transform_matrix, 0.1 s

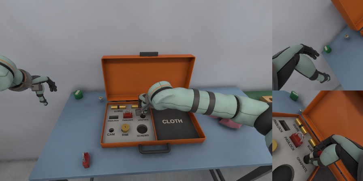R 544 -64 62, 4 3 -100, 96 26 5, 18, tips 13 22 105, 17 52 106, 3 52 105. L 550 301 160, 6 0 -100, -100 1 -6, 60, tips 13 -3 105, 18 -76 106, 3 -76 106. Base. Camera 165 -5 494, 77 -6 -64, -6 -100 1
right matrix: -0.264 0.964 0.043 0.544 0.964 0.263 0.028 -0.064 0.015 0.048 -0.999 0.062; gripper: 0.018; thumb: 0.013 0.022 0.105; index: 0.017 0.052 0.106; middle: 0.003 0.052 0.105
left matrix: -0.006 -0.998 0.057 0.550 -1.000 0.005 -0.003 0.301 0.003 -0.057 -0.998 0.160; gripper: 0.060; thumb: 0.013 -0.003 0.105; index: 0.018 -0.076 0.106; middle: 0.003 -0.076 0.106
base: 0.000 0.000 0.000

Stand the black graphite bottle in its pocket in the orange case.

right matrix: -0.264 0.964 0.043 0.543 0.964 0.262 0.036 -0.065 0.024 0.051 -0.998 0.061; gripper: 0.003; thumb: 0.014 0.033 0.102; index: 0.017 0.044 0.103; middle: 0.004 0.049 0.104
left matrix: -0.005 -0.998 0.057 0.550 -1.000 0.005 -0.002 0.301 0.002 -0.057 -0.998 0.160
